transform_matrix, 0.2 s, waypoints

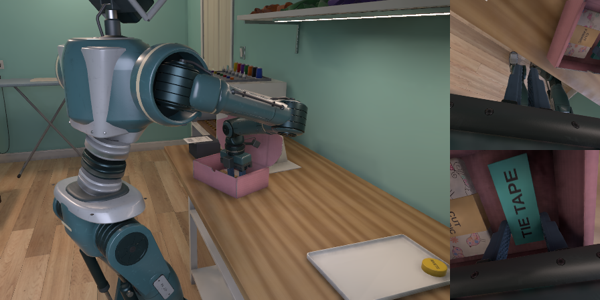R 425 -61 20, 10 -1 -100, -3 -100 0, 44. L 415 231 191, 0 -16 -99, -4 -99 16, 10. Base. Camera -436 -874 530, 67 68 -31, 72 -70 1
right matrix: 0.995 -0.035 0.095 0.425 -0.034 -0.999 -0.007 -0.061 0.095 0.003 -0.995 0.020; gripper: 0.044
left matrix: 0.999 -0.043 -0.005 0.415 -0.043 -0.986 -0.163 0.231 0.002 0.163 -0.987 0.191; gripper: 0.010
base: 0.000 0.000 0.000

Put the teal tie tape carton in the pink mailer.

right matrix: 0.995 -0.035 0.095 0.425 -0.034 -0.999 -0.007 -0.061 0.095 0.004 -0.995 0.020; gripper: 0.059
